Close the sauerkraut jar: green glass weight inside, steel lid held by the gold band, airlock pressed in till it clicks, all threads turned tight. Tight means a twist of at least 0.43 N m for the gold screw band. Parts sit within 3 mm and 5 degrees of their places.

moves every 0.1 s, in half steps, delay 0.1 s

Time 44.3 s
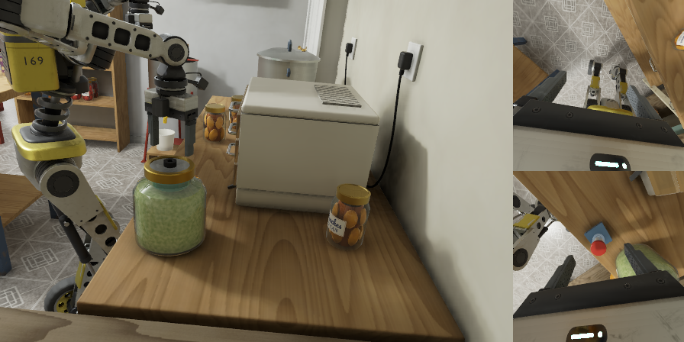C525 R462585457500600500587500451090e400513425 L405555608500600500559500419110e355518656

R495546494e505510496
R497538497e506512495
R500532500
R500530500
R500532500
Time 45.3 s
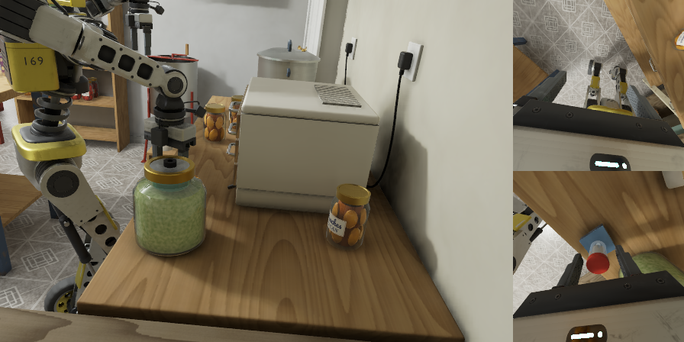C525 R461601456500600500587500452060e404515424 L405555608500600500559500419110e355518656

R500500500500500500460
R500500500500500500460
hold
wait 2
R500500500500500500461
hold
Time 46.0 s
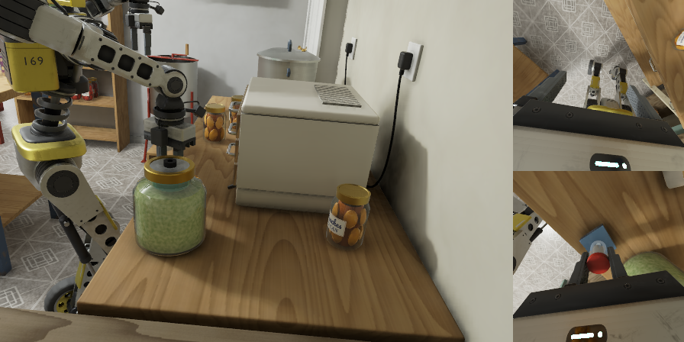C525 R461601456500600500587500451033e404515424 L405555608500600500559500419110e355518656

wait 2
R500472500
R502444496500502500500
R503418485500508500500e462490507
R506406472500516500500e461490509
R507400464500520500500e465484510
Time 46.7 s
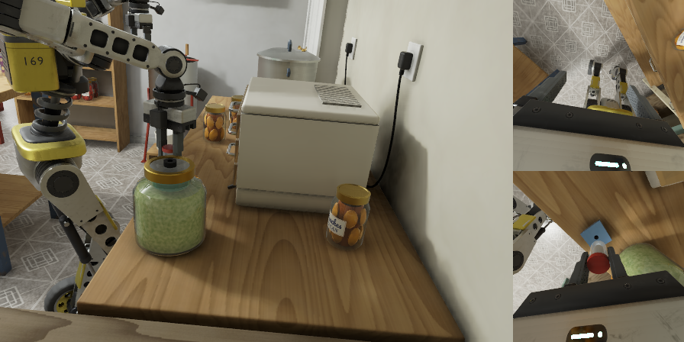C525 R462588453500600500585500448033e400514425 L405555608500600500559500419110e355519656

R509400460500522500500e475486510
R510402456500522500500e486504501
R511404453500522500500e494504499
R512412442500526500500e503490503
R515426429501528502500
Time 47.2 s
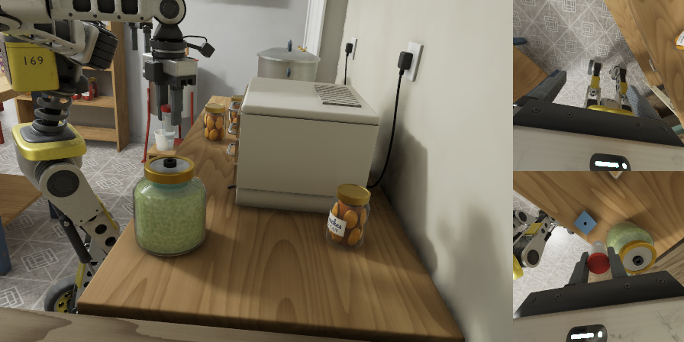C525 R464562442500600500573500432033e393512426 L405555608500600500559500419110e355518656

R519452412500530500500
R520480404498530501500
R518506414498526501500
R514518432497520500500e518510493
R507516461
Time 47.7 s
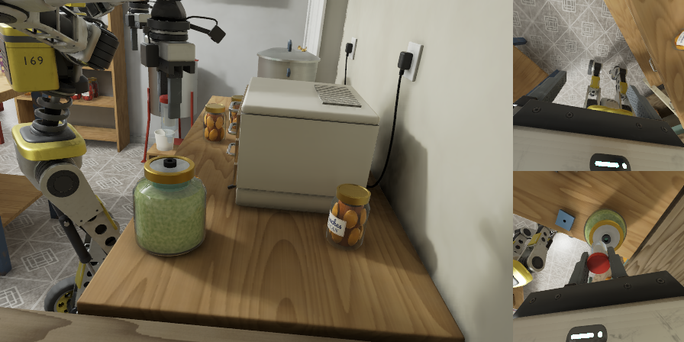C525 R469555420499600501554501416033e397508427 L405555608500600500559500419110e355518656

R503506487499504498500
hold
hold
R502516499
R502530499501500502500
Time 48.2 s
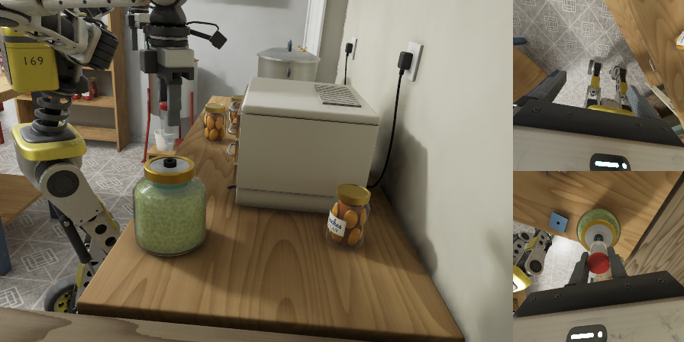C525 R469556417500600500551500414033e398510426 L405555608500600500559500419110e355518656

R500530500
R501524502
R498520501
R500520500
R500520500
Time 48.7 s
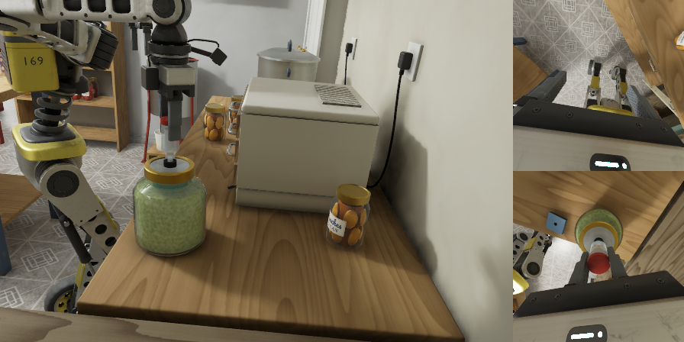C525 R469563417500600500551500414033e398512426 L405555608500600500559500419110e355518656

R500518500
R500526500
R500532500
R501532502
hold
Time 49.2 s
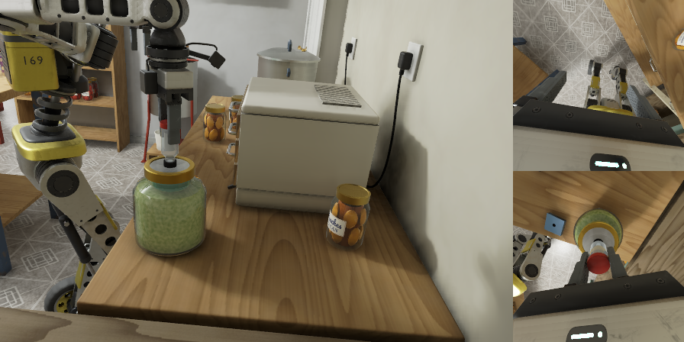C525 R469564417501600500551499414033e398512425 L405555609500600500559500419110e355518656

hold
hold
R500520500
R500510500501500502500
R500502500500500500500
R500496500
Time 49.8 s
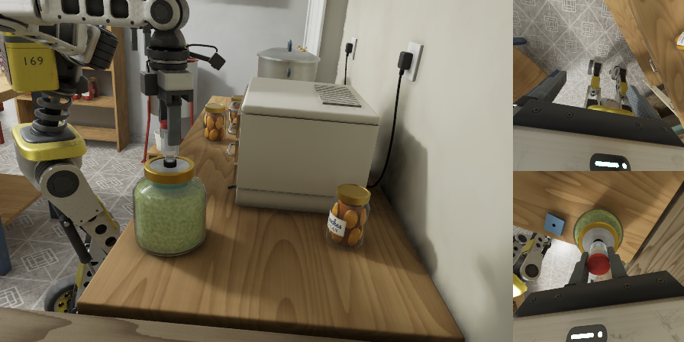C525 R469565417501600500551499414033e397512426 L405555608500600500559500419110e355519656

R500494500
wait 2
R500498500500500500540
R500500500500500500540e500508497
R500500500500500500540
R500496500500500500540
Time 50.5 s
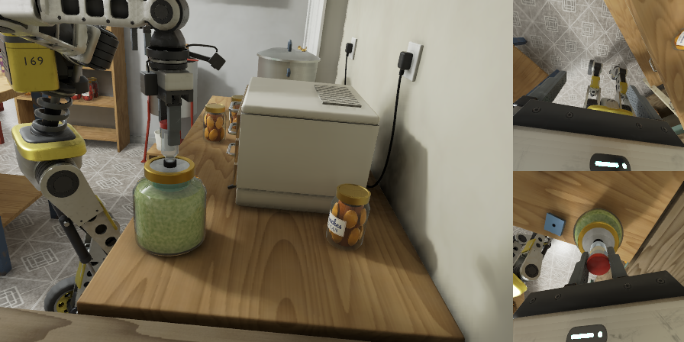C525 R469565417501600500551499414033e397513425 L405555608500600500559500419110e355518656

R500476500500500500540
R500452503500500500538
R499440524
R498440548
R497450572
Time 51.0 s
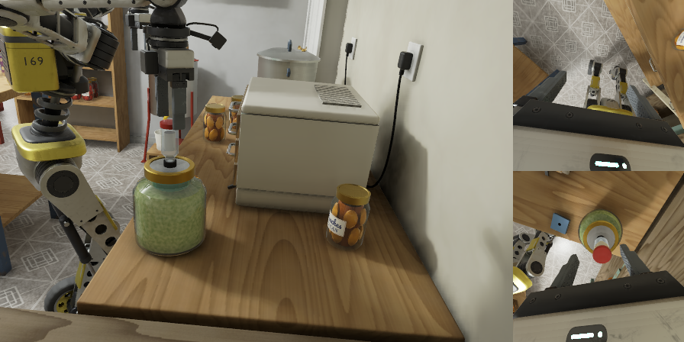C525 R469555420501600500551499414075e397510427 L405555608500600500559500419110e355518656

R497462585e499482508
R497474579e504488505
R497482564
R498490535
hold
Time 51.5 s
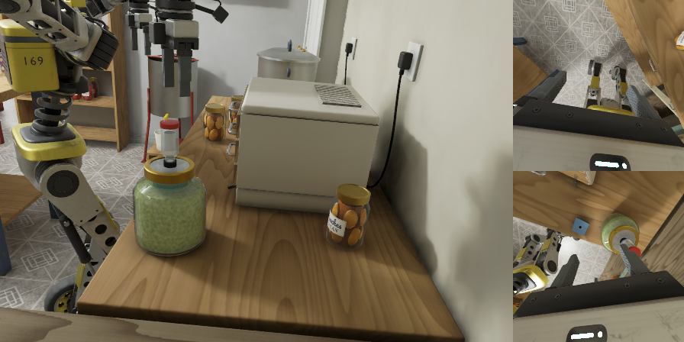C525 R468546439501600499551499414075e397504429 L405555608500600500559500419110e355518656

R500500500
hold
hold
hold
hold
